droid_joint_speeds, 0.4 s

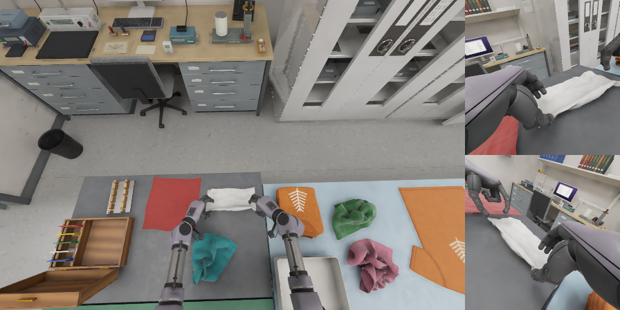R joints -16 -2 90 52 -43 -56, 349 -116 856, 10 35 -93, 85 45 26, 43, tips 15 18 124, 23 75 125, 5 76 125, -11 40 66, -27 37 59. L joints -18 -5 88 55 -29 -45, 355 104 853, 20 -46 -87, -96 11 -27, 43, tips 15 -18 124, 23 -76 125, 5 -76 125, -11 -40 66, -27 -37 59. Torso joints 687. Base. Camera 220 -2 1777, 41 -1 -91, -3 -100 0

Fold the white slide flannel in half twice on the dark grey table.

[0.15, 0.06, -0.01, -0.08, -0.49, -0.39, 0.55, 0.000, 0.000, 0.000, 0.000, 0.000, 0.000, 0.000, 0.000, 0.000, 0.000, 0.000, 0.000, 0.000, 0.000, 0.000, 0.05, 0.02, 0.06, -0.04, -0.23, -0.05, 0.55, 0.000, 0.000, 0.000, 0.000, 0.000, 0.000, 0.000, 0.000, 0.000, 0.000, 0.000, 0.000, 0.000, 0.000, 0.000, 0.000, 0.000, 0.000, 0.000]
